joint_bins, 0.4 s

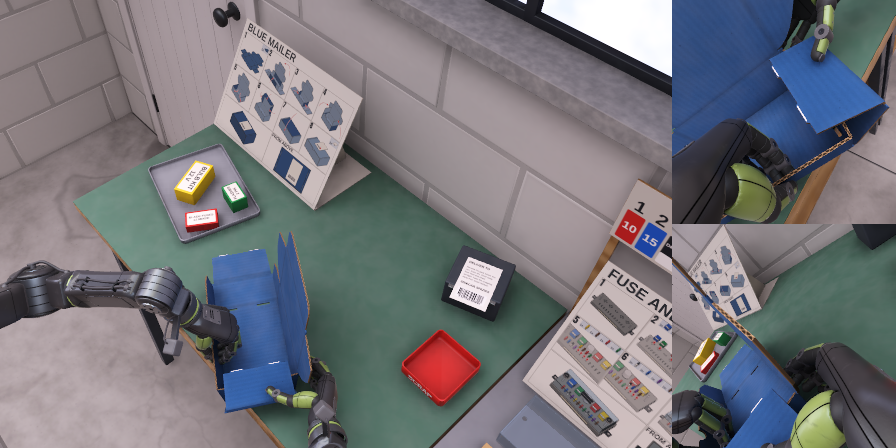R joints 24 21 -12 85 84 -63 27, 527 -86 923, -21 94 -28, 97 16 -19, 70, tips 11 5 124, 20 91 125, 4 89 125, -12 90 121, -28 91 108. L joints 47 25 -52 106 45 -88 30, 457 50 890, -21 3 -98, -85 50 19, 0, tips 16 -42 122, 21 -56 124, 5 -57 124, -12 -57 122, -27 -56 110. Torso joints 434. Base. Camera 236 -542 2012, 43 47 -77, 74 -67 0

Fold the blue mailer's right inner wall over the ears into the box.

145 128 125 104 143 107 107 144 130 128 128 129 128 128 128 128 128 128 128 128 128 128 128 124 121 125 137 112 116 157 0 128 128 128 128 128 128 128 128 128 128 128 128 128 128 128 128 128 128 128
